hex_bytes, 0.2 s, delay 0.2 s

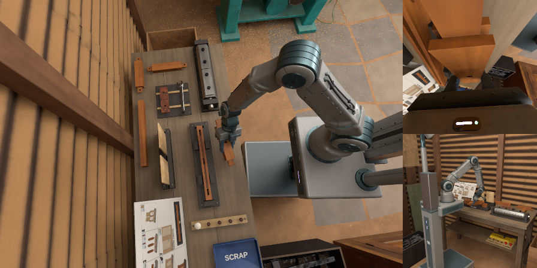R 118 973 226, 0 84 -54, 91 23 35, 45. Base. Camera 1072, 0 96 29, 100 0 0

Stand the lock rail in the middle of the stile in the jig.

7CA6EF79B8248F668AAF2800800800
